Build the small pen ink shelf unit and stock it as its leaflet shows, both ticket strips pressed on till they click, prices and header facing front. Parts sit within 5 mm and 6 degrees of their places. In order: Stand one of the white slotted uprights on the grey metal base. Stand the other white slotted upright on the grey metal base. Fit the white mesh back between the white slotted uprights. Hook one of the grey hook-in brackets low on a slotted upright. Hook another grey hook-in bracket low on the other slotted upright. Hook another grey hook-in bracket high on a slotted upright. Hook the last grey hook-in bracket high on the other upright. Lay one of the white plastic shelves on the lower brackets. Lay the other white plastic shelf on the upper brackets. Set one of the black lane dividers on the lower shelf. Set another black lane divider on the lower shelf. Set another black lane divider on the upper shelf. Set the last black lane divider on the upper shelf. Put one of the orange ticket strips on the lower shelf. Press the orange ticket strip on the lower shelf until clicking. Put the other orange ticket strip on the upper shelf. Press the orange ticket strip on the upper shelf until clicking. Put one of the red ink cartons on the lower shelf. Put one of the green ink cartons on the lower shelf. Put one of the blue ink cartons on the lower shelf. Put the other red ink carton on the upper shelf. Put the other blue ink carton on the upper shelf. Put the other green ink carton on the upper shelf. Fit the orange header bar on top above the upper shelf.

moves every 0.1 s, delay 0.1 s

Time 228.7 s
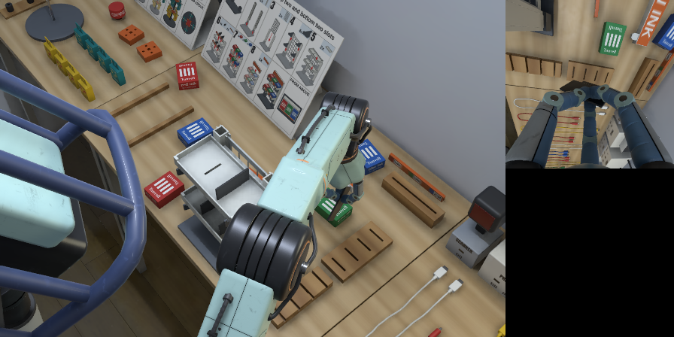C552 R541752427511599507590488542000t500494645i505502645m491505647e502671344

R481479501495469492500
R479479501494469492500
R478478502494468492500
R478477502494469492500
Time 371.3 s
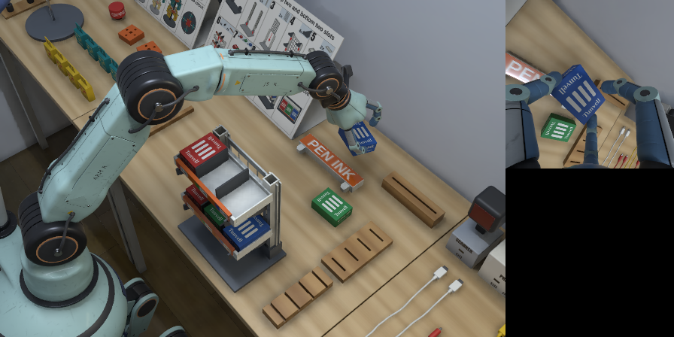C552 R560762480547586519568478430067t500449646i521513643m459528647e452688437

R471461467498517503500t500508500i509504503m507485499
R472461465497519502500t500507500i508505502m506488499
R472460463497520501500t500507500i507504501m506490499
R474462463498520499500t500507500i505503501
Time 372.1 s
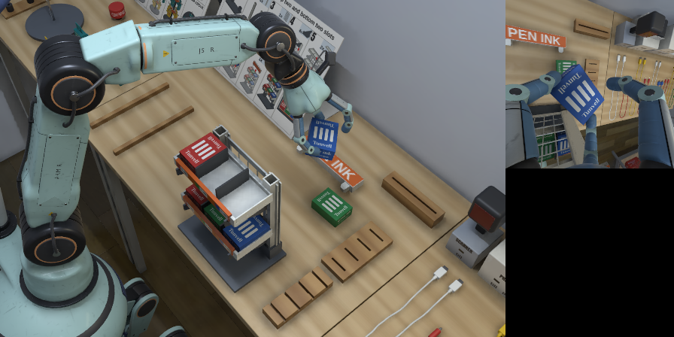C552 R535728448548587489521477405074t500448647i529517645m458527647e423670426

R461470466499520498500t500513499i499499500m514482497
R458475467499520498500t500510499i505503502m509484498
R455482466499520498500t500508500i508505503m507487499
R455489467499520498500t500507500i508504502m506488499
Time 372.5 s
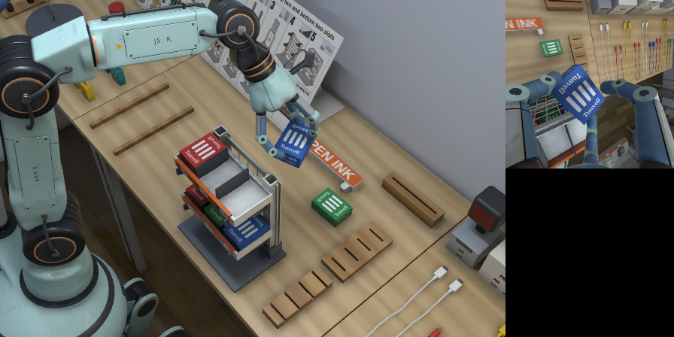C552 R518715432547585474491476403069t500448646i523513644m459528647e406666421

R460498470498519499500t500507500i506504501m506490499
R466505473497517499500t500507500i504502501m506491499
R474511479498514499500t500511499i499499499m509488498
R482515485498511499500t500515498i493496498m514485497
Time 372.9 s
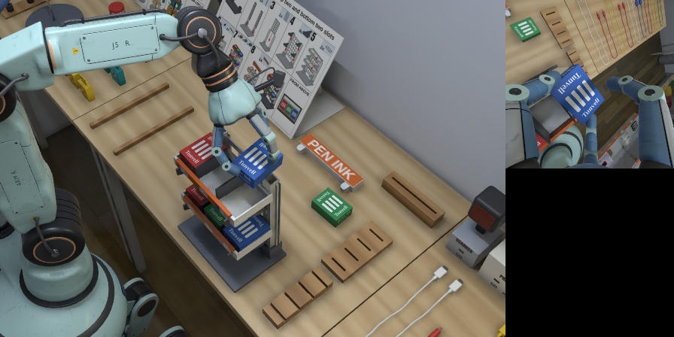C552 R500714418541582461464475410076t500447647i531518646m458527647e392666416

R489516491t500519498i489493497m518482496
R495513497499503500500t500517498i492495498m517482496
R498507499t500513499i499499500m513482497
Rt500510499i505503501m509484498
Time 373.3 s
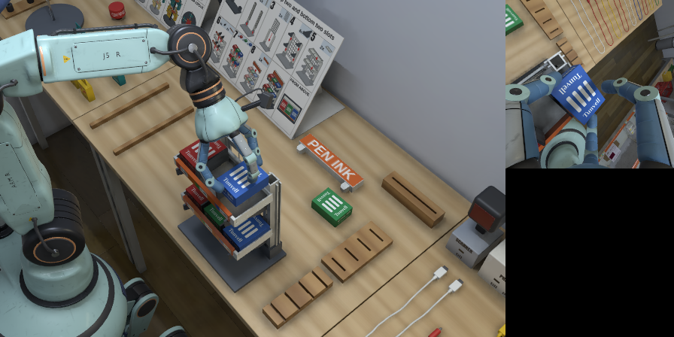C552 R495719414538581455455474415069t500449646i524513644m459528647e389666415

R500500500t500508500i507505503m507487499
Rt500507500i507505502m506489499
R500501500t500506500i506504502m506491499
R500505500498501499500m506491499
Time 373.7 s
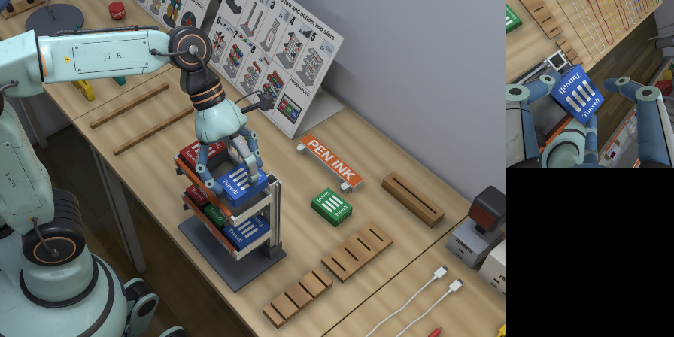C552 R494720414537581455454474415074t500447647i528516645m458527647e389666415

R500510500497501497500t500510499i499499499m509488498
R499515501497501498500t500514499i494496498m513485498
R499517502t500517498i491495497m516483496
R501516502499500501500t500515499m515483497
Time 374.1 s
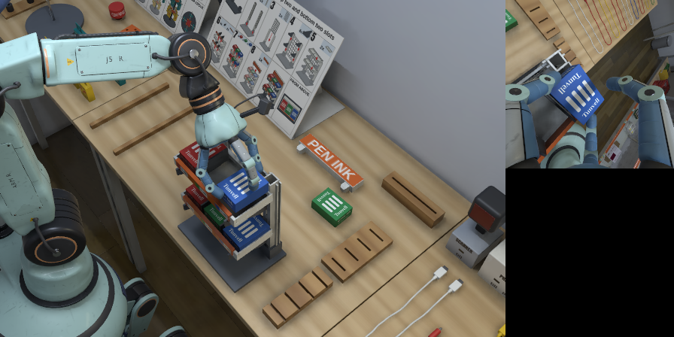C552 R494725414539579452452472417075t500447647i529517645m458527647e389666414

R502514502499499502500t500513499i499499500m512484497
R502508502t500510499i504502501m509485498
Rt500508500i507504502m507488499
Rt500507500i507504502m506489499
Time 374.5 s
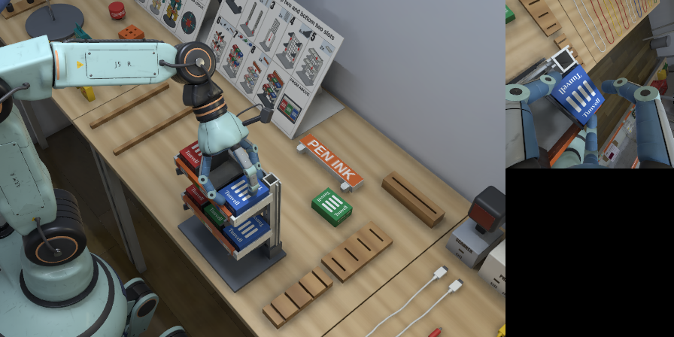C552 R495730415538578451453470417070t500448647i524514644m459528647e392666415

Rt500506500m506490500
Rt500505500m505493500
Rt500502500i499499500m502498500
R500499499t500499500i498499499m499500500
R500498499t500497500i500500499m497501500
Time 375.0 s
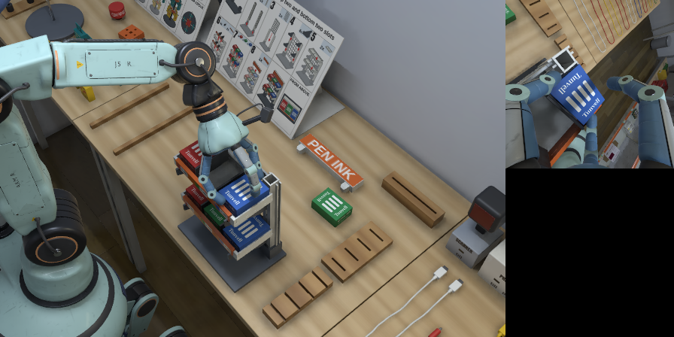C552 R495730415538579451453470417076t500447647i531518646m458528647e392666415

R500497499t500495500i503502500m495502500
R501497499t500488499i521512501m488504499
R501497499t500490499i521512501m490503499
Rt500497500m495500500
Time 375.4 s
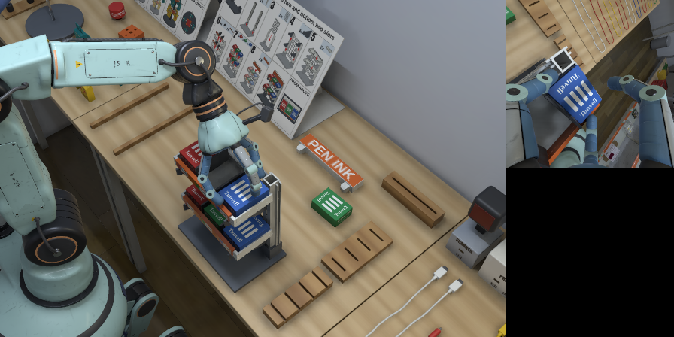C552 R495729414538579451453470417087t500441647i535520646m453530647e391666415

Rt500503500i508505500
hold
hold
hold
R500494500
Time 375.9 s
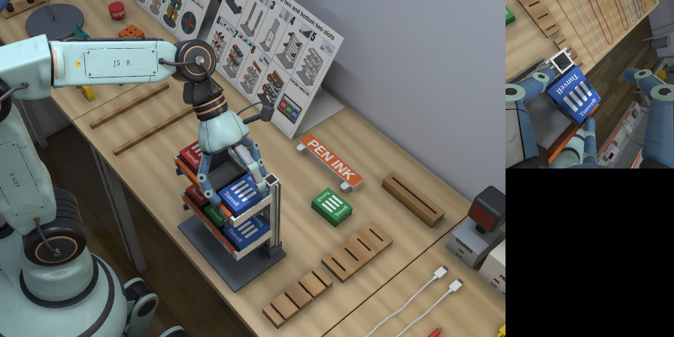C552 R495729414538579451453470417105t500439646i552530647m448531647e391666415

R500488500
R500483500
R500481500
R500484500
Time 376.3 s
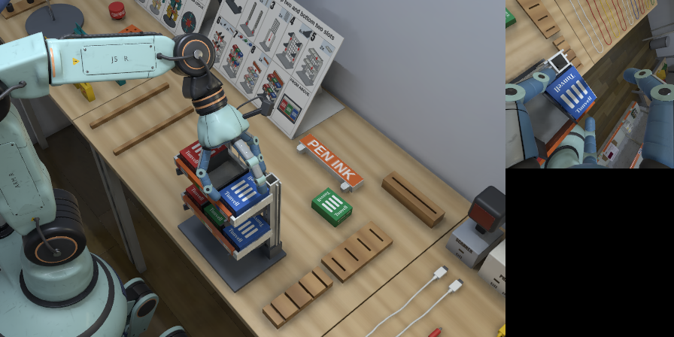C552 R495724414538579451454470417105t500439646i552530647m448531647e391666415

R501489500
R501494500
R500498500
hold
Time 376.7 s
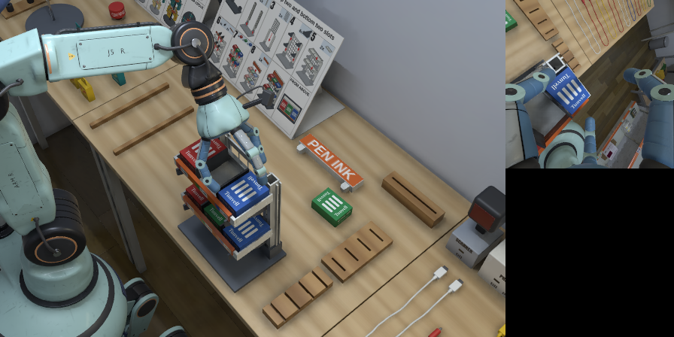C552 R495719414538579451453470417105t500439646i552530647m448531647e390666415

hold
hold
R500496500e501496500
R500489500e501490500
R501482500e501484500
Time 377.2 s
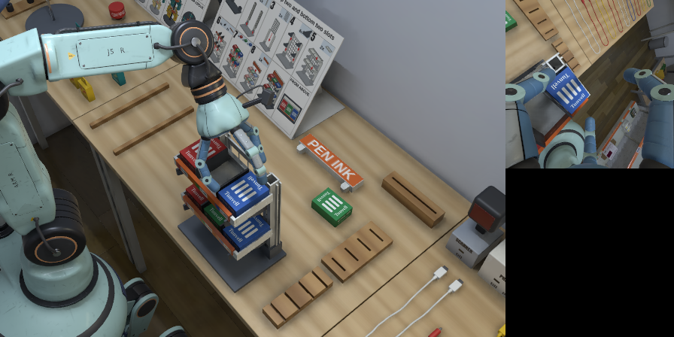C552 R495718414538579451453470417105t500439646i552530647m448531647e390665415

R501476500e501481500
R500475500e501480500
R500478500e501480499
R500479500e501480500
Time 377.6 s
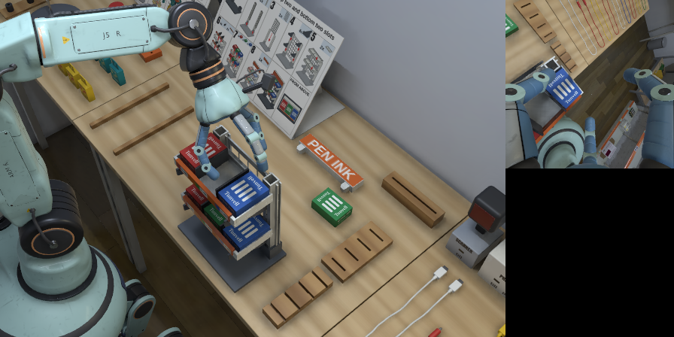C552 R495709414538579451453470417105t500439646i552530647m448531647e390657414

R500480500e501480499
R500480501e501479499
R500479501e501478499
R500480500e501478499
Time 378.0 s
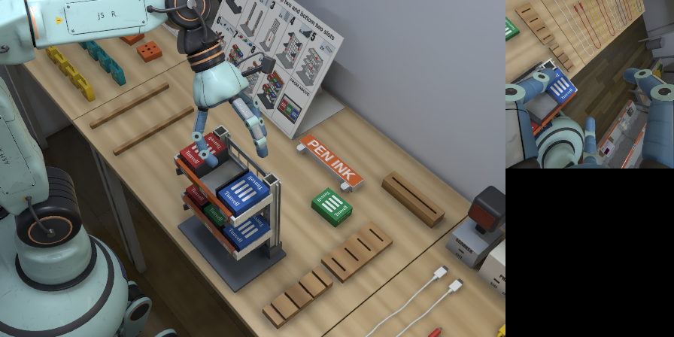C552 R495699414538579451453470417105t500439646i552530647m448531647e391648414

R500483500e501478499
R500488500e501478499
R500496500e501486500
hold
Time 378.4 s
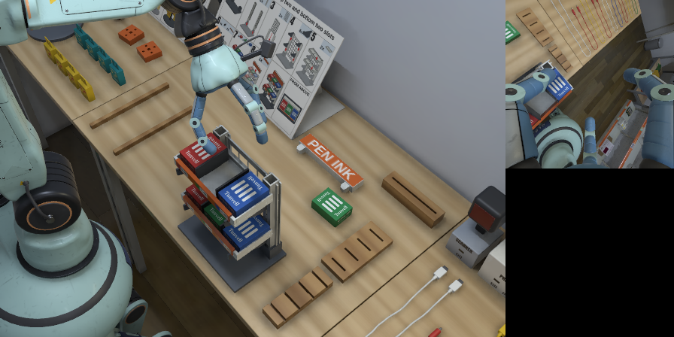C552 R495691414538578451453470417105t500439646i552530647m448531647e391639414

hold
hold
hold
R506505504500500503500
